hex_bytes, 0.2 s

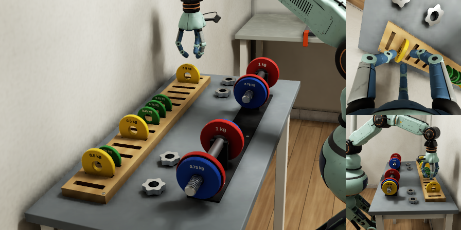R 43 499 1590, 0 100 -1, -37 -1 -93, 34, tips 0 -25 147, 21 13 147, -21 13 147. Base. Camera 635, -3 42 91, 100 6 0

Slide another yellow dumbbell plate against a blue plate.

72786A86E8018077FFC24800800800800800800800800800800800800
